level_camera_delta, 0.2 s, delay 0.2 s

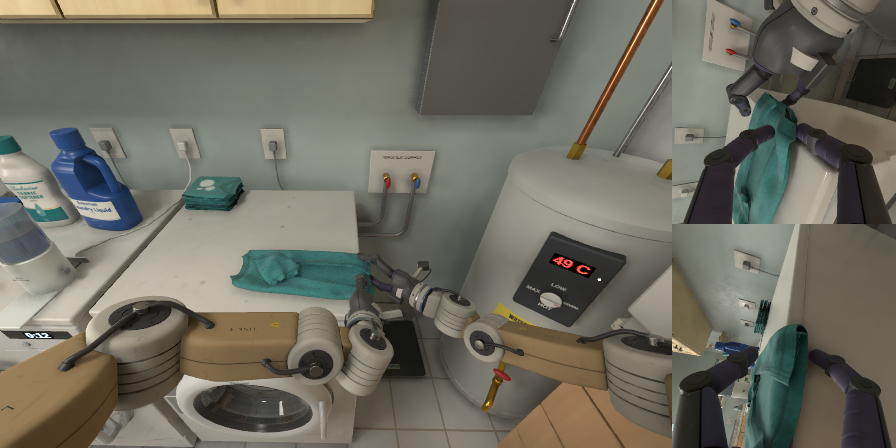R 73 492 496, -71 11 70, 25 96 9, 54, tips 0 -36 146, 0 35 147. L 67 474 399, 13 46 88, 28 83 -48, 21, tips 0 20 145, 0 -17 146. Base. Head -3 36. Camera 493, 0 58 81, 100 0 0

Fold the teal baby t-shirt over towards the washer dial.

R500500500500500500501t500500500i500500500 L505498499500500500491t500495501i500505501 B500500500
